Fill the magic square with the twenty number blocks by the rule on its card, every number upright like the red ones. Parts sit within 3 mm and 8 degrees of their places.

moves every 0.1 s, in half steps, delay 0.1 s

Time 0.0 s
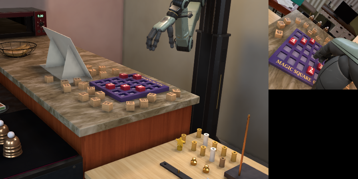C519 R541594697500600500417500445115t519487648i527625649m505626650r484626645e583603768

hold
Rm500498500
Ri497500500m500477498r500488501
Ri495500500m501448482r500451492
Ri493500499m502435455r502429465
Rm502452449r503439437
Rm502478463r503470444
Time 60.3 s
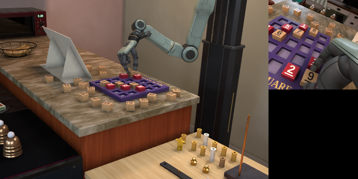C519 R499630703522596482420507441018t520529649i521579650m509554578r486550569e585611737

R500510500
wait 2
R500500500
hold
Rt501506499i500495499
R500502500t500502500i500498500
Rt500499500i500501500
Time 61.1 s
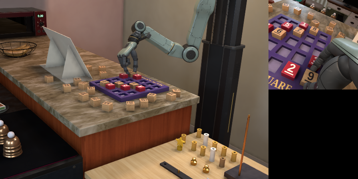C519 R499632703522596482420507441018t520529649i520579650m509554578r486550569e586611737

hold
R502500502t500499500i500501500
R505500503t500499500i500501500
R505498503t500497500i500503500
R505494503t500495500i499508499m500499503r500499503
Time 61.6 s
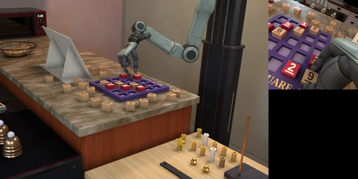C519 R499632703522596482420507441021t519527649i520582651m509554578r486550569e587611738

R504488501500498500500t500497500m500499507r500499506
R499480496t500499500i499504499m499499508r500499507
R490474485t500501500m499500507r501499506
R470478460496498503500i500499500m500500505r501499504
R452486434495498505500r500499503
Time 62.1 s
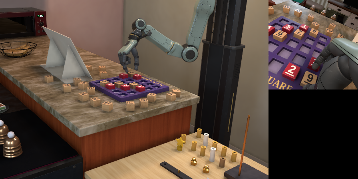C519 R499628702522596482420507440027t519524649i519589650m508552586r486549577e584611737

R437494412493498505500m500500502r500500502
R429498399493496505500i500499500
R427498395493496507500
R426498393491498507500
R427500395491498507500
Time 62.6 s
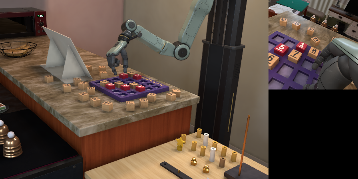C519 R480626675519596477422500437026t519525649i519588650m508552589r487549580e566605728

R427500395491496507500
R427500395491496507500
R425500395491498507500
R429500401491498507500
R437500408491498507500
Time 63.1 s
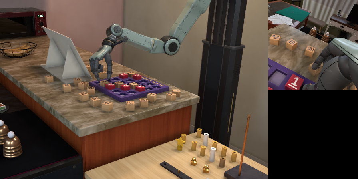C519 R460626646516594471425492434026t519525649i519588650m508552589r487549580e547593715

R444502421491498507500
R452508434493498507500
R457512441495500507500
R461516449495500505500
R470524460
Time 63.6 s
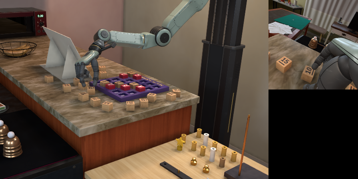C519 R446628626513593465427485433026t519525649i519588650m508552589r487549580e534578705

R478530471497500505500
R486522484
hold
hold
hold
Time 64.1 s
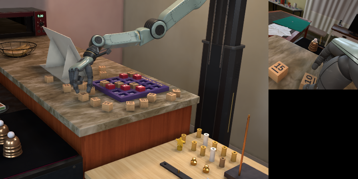C519 R442632620512593464428483433026t519525649i519588650m508552589r487549580e530571702

R500520500500500500500t500501500
R500536498t500505500i500496500
R500530500
R500512500t500505500i500496500
Rt500504500i500496500
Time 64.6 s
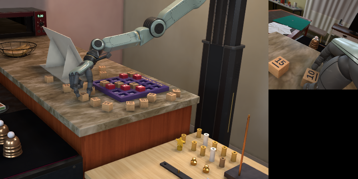C519 R442638620512593464428483433020t520529649i520585650m508552589r487549580e528569701

Rt500504500i501496500
Rt500500499i500499500
Rt500504499i500496499m500500499r500500499
R498494500t500506499i500494499m500500496r500500496
R500484500
